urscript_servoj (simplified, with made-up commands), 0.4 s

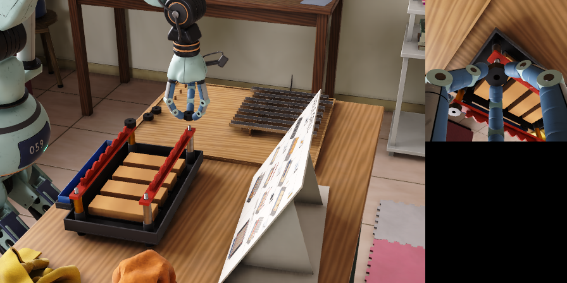R joints 4 24 88 1 58 73, 516 -36 943, 0 0 -100, 21 -98 0, 24, tips 0 -19 146, 17 10 147, -17 10 146. Torso joints 211. Base. Camera 1010 -1247 1585, -30 82 -48, 94 33 -1
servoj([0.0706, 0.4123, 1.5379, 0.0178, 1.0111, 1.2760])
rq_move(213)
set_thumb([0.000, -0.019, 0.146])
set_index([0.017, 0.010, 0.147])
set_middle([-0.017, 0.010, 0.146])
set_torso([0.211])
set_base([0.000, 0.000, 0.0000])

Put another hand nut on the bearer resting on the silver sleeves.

servoj([0.0672, 0.4268, 1.5694, 0.0109, 0.9529, 1.2822])
rq_move(239)
set_thumb([0.000, -0.009, 0.141])
set_index([0.003, 0.001, 0.139])
set_middle([-0.004, 0.004, 0.140])
set_base([0.000, 0.000, -0.0001])
